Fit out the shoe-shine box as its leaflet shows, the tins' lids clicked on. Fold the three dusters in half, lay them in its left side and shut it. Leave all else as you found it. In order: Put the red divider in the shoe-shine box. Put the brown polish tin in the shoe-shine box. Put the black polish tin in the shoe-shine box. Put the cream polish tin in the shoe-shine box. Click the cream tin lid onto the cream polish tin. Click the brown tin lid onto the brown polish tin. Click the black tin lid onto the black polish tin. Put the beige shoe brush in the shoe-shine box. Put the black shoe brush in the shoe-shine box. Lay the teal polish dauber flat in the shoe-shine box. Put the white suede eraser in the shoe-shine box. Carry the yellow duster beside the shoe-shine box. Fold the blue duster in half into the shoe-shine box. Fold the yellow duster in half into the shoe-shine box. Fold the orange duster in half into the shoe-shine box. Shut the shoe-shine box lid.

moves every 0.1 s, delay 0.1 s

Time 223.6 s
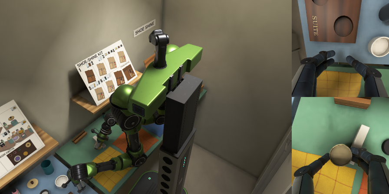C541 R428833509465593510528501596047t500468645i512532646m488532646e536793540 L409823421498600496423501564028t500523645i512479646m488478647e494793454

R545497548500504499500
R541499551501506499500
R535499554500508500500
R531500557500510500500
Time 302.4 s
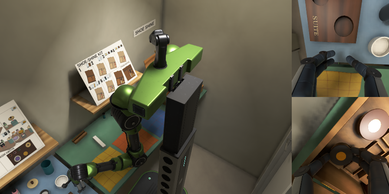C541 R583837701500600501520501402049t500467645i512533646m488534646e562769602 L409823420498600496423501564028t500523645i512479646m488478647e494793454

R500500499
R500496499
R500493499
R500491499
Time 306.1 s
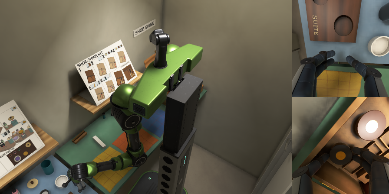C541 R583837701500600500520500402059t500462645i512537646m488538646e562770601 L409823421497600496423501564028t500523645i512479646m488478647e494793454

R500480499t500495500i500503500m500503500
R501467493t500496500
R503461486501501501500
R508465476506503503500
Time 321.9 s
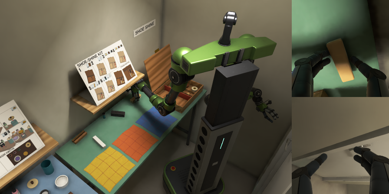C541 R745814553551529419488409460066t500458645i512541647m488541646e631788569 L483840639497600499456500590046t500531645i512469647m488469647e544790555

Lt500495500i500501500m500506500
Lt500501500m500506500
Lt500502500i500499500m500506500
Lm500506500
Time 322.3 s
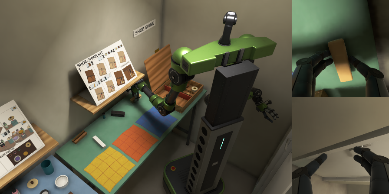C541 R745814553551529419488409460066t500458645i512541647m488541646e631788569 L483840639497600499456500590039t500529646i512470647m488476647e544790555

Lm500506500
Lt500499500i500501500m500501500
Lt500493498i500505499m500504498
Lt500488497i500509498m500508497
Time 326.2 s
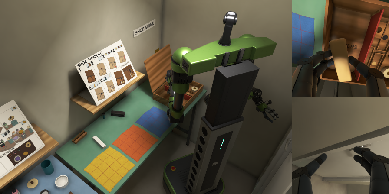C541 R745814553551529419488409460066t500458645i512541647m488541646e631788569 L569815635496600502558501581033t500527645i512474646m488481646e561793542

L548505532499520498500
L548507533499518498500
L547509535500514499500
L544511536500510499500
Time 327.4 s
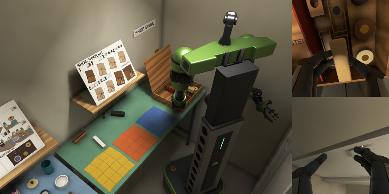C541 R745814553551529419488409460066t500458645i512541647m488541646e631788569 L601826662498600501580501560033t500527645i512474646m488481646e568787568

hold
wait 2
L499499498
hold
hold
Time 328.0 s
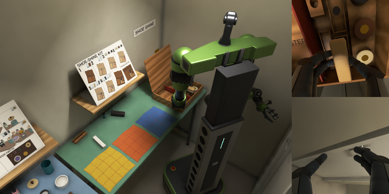C541 R745814553551529419488409460066t500458645i512541647m488541646e631788569 L601826662499600501580500560033t500527645i512474646m488481646e568787568

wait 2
L501502500
L502505501
L503508502501499500500
L503511502
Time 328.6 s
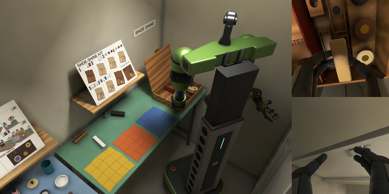C541 R745814553551529419488409460066t500458645i512541647m488541646e631788569 L601828663499600501580500560033t500527645i512474646m488481646e568787568

L503513502
L502514501
L501511501
L500508500
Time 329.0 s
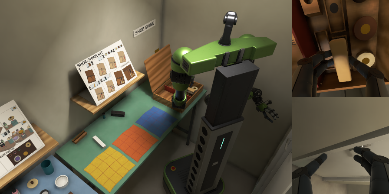C541 R745814553551529419488409460066t500458645i512541647m488541646e631788569 L602832664498600502579500561033t500527645i512474646m488481646e569787568

hold
hold
hold
L500500499
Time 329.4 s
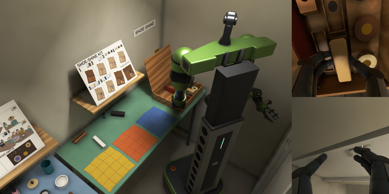C541 R745814553551529419488409460066t500458645i512541647m488541646e631788569 L602834664499600502579500561033t500527645i512474646m488481646e569787568

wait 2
L499500499
L499502500
L499504500
L500506500
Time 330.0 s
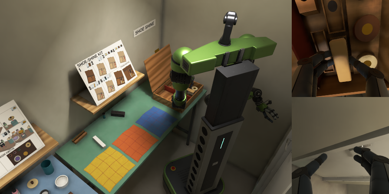C541 R745814553551529419488409460066t500458645i512541647m488541646e631788569 L602835664499600502579500561033t500527645i512474646m488481646e569787569

L500506499
L500506499
L499506498
L499505499
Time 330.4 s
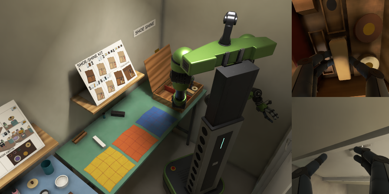C541 R745814553551529419488409460066t500458645i512541647m488541646e631788569 L602837664498600502579500561033t500527645i512474646m488481646e569787569

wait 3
L499502498
L499500497
L500499497
L501500496
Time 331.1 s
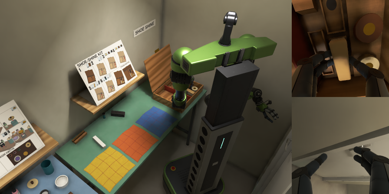C541 R745814553551529419488409460066t500458645i512541647m488541646e631788569 L602837664499600502579500561032t500527645i512474646m488481646e569787568

L501501496
L501502497
L500503498
L500504498
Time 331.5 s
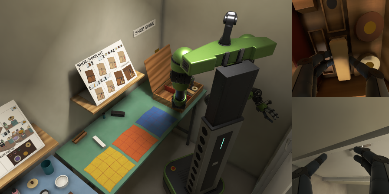C541 R745814553551529419488409460066t500458645i512541647m488541646e631788569 L603837664499600502579500561032t500527644i512474646m488480646e569787568

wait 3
L500502498
L500500498
L501499497
L502500497
L502501497
L501501498
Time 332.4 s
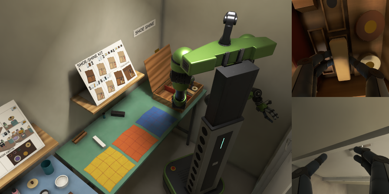C541 R745814553551529419488409460066t500458645i512541647m488541646e631788569 L603837663499600502579500561032t500527644i512474646m488480646e569787568

L500501498
L499502499
hold
hold
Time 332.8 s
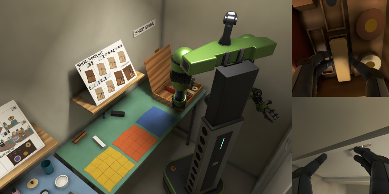C541 R745814553551529419488409460066t500458645i512541647m488541646e631788569 L603838663499600502579500561032t500527644i512474646m488480646e569787567

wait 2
Lt500493498i500505499m500507498
Lt500499500i500501500m500501500
Lt500501500i500498500m500499500
Lt500502500i500497500m500497500
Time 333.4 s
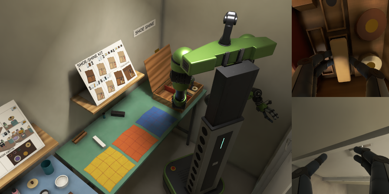C541 R745814553551529419488409460066t500458645i512541647m488541646e631788569 L603838663499600502579500561035t500528645i512473646m488479646e569787568

Lt500503500i500496500m500496500
Lt500507500i500494500m500489500
Lt500507500m500489500
Lt500504500
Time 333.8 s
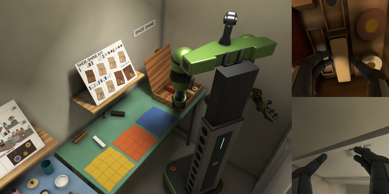C541 R745814553551529419488409460066t500458645i512541647m488541646e631788569 L603838663499600502579500561048t500534645i512468646m488470646e569787567

Lm500496500
Lt500500501
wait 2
L500488499
L498475498t500501500i500498500m500498500
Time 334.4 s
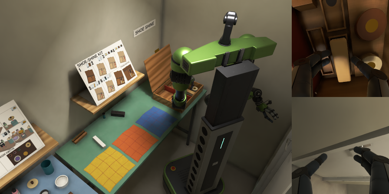C541 R745814553551529419488409460066t500458645i512541647m488541646e631788569 L603838663499600502579500561052t500535646i512467646m488467646e569787568

L491461496i500498501
L480455491501499500500t500502500i500497501m500497501
L467460482501495501500m500498500
L456470473501491502500t500502500m500498500
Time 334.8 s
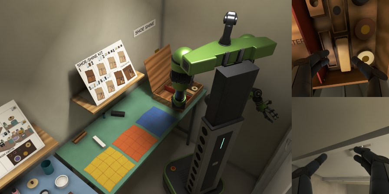C541 R745814553551529419488409460066t500458645i512541647m488541646e631788569 L598824661498600503578499562056t500537646i512464647m488464647e567788566

L450481467501488503500i500499500
L447487465502486503500t500502500i500498500m500498500
L447491465502486503500
L446495465502486503500t500502500m500498500
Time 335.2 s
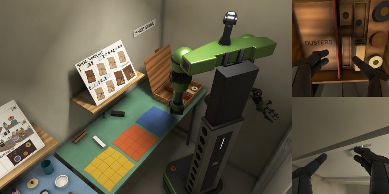C541 R745814553551529419488409460066t500458645i512541647m488541646e631788569 L581818650495600505568500573059t500539646i512463647m488463647e562792553

L446497466502487503500t500501500
L445499466502488503500t500501500i500498500
L444501467502489504500t500501500m500499500
L444502468502489504500m500499500
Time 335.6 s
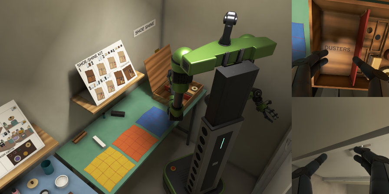C541 R745814553551529419488409460066t500458645i512541647m488541646e631788569 L562818638492599507557499582062t500540646i512461647m488461647e560793540

L444503470502489504500t500501500
L444503470502489504500t500502500i500499500m500498500
L444504471501490504500
L444504470501490504500i500498500
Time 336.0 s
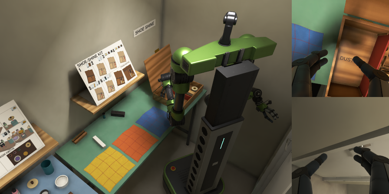C541 R745814553551529419488409460066t500458645i512541647m488541646e631788569 L543819628487599508546499589064t500541646i512460647m488460647e562793529

L444505470502490505500
L444505470502490506500i500499500
L445507469502491508500
L446508469502492509500
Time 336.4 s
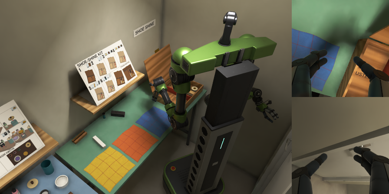C541 R745814553551529419488409460066t500458645i512541647m488541646e631788569 L524821618480598508535499594065t500542646i512459647m488460646e566793524

L447511468502492510500
L447512469502492510500
L447513469502491510500
L446514470503492510500
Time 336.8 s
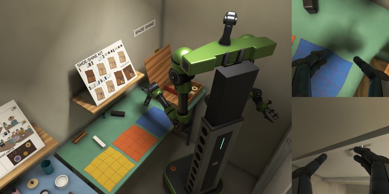C541 R745814552551529419488409460066t500458645i512541647m488541646e631788569 L506824607470595508526500596065t500542646i512459647m488460646e571792521

L446514471503492510500
L445515472502492510500
L443513476502493509500
L441513480501493508500
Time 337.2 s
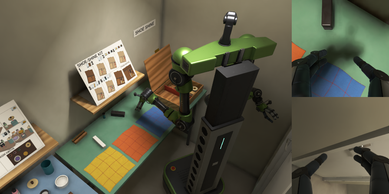C541 R745814552551529419488409460066t500458645i512541647m488541646e631788569 L487829597459591508517500598065t500542646i512459647m488460646e574792524

L439512485501494507500
L439511489500494506500
L442509495500495505500
L447507499500496504500
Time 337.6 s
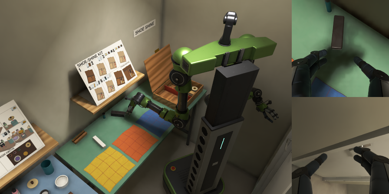C541 R745814553551529419488409460066t500458645i512541647m488541646e631788569 L466833593453588505511500599065t500542646i512459647m488460646e566793531

L457506502
L468504502501499502500
L482502502
L492500501
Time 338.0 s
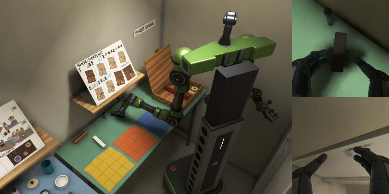C541 R745814553551529419488409460066t500458645i512541647m488541646e631788569 L454835593451587505509499600065t500542646i512459647m488460646e557794536

hold
hold
hold
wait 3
L502499499
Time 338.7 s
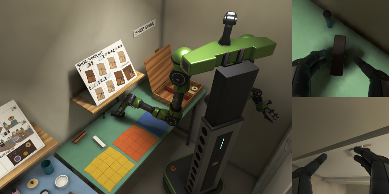C541 R745814553551529419488409460066t500458645i512541647m488541646e631788569 L453835594450587505509499600065t500542646i512459647m488460646e557794536

hold
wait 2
L500500500
hold
L500500499499500499500
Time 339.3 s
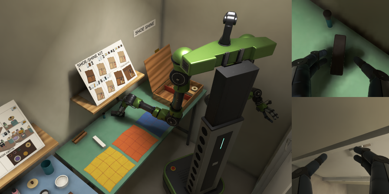C541 R745814553551529419488409460066t500458645i512541647m488541646e631788569 L453835594450587505509499600065t500542646i512459647m488460646e557794536

L500501498499500496500
L500504497499501493500t500497500i500502500m500502500
L499506496499501489500t500494500i500505500m500505500
L498508497498501487500t500499500i500501500m500501500
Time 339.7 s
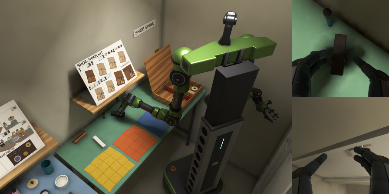C541 R745814553551529419488409460066t500458645i512541647m488541646e631788569 L453836593455589504509500600064t500541646i512460647m488460647e554793537

L497508498498501485500t500494499i500505499m500505499
L498508499498501486500t500499500i500502500m500502500
L499505499499501489500t500496500i500503500m500503500
L500503499499500493500t500501500i500501500m500500501
